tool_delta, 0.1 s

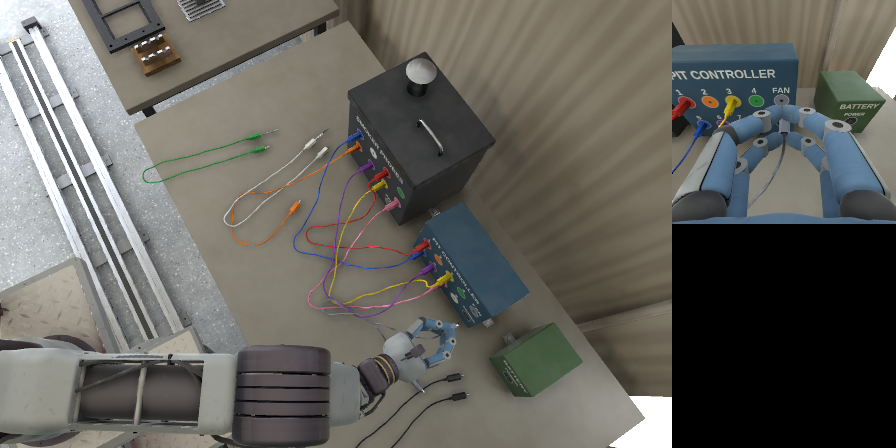R 227 1029 112, 81 35 47, 50 -1 -86, 0, tips 19 -7 144, 18 5 144, -18 9 146, -18 -9 146. Base. Camera 1175, 0 95 32, 100 0 0

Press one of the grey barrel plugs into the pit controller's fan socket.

R498496521501500500501t500504499i500495498m500488495r500512495 B500500500
